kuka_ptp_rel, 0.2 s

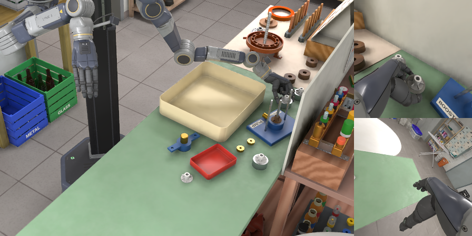R joints 17 99 -61 77 60 -100 52, 573 -56 394, 0 0 -100, 100 0 0, 96, tips 15 -12 123, 21 106 124, 4 106 125, -13 107 122, -28 104 102. L joints 94 36 -24 50 56 -35 12, 303 787 26, 77 6 -64, 8 -100 0, 34, tips 14 -13 124, 14 -79 125, 6 -45 63, -10 -43 56, -22 -42 51. Torso joints 593. Base. Camera 1816 -83 1268, -75 19 -64, 21 98 5

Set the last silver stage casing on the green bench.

R: PTP_REL {A1 -0.12, A2 0.02, A3 -0.06, A4 -0.14, A5 -0.03, A6 0.03, A7 -0.02}
L: PTP_REL {A1 -0.12, A2 0.07, A3 -0.06, A4 -0.15, A5 -0.03, A6 0.13, A7 0.11}
L: GRIP(12.3)
L: SET_thumb({thumb_x -2.0, thumb_y 22.3, thumb_z 5.1})
L: SET_index({index_x -3.1, index_y -22.0, index_z 5.9})
